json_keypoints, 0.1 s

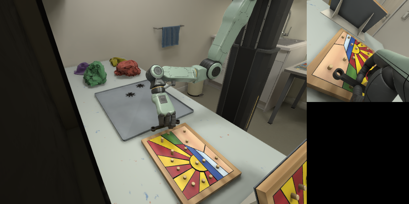R 583 75 61, 4 8 -100, 24 97 8, 0, tips 23 42 128, 26 68 131, 8 54 76, -13 52 68. Base. Camera 940 547 566, -44 -73 -53, -85 52 -2
{"arm": {"points": [578.4, 66.2, 180.2, 581.1, 65.6, 59.8, 585.8, 84.9, 61.5], "thumb": [22.5, 41.7, 128.2], "index": [25.7, 67.6, 130.7], "middle": [8.4, 53.8, 75.6], "ring": [-13.4, 51.9, 67.6]}, "base": [0.0, 0.0, 0.000]}

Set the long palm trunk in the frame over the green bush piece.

{"arm": {"points": [567.1, 94.2, 175.0, 569.9, 94.7, 54.7, 573.5, 114.4, 56.5], "thumb": [25.5, 48.7, 125.2], "index": [26.6, 60.0, 126.8], "middle": [8.4, 53.9, 75.9], "ring": [-13.4, 52.0, 67.7]}, "base": [0.1, 0.0, 0.000]}
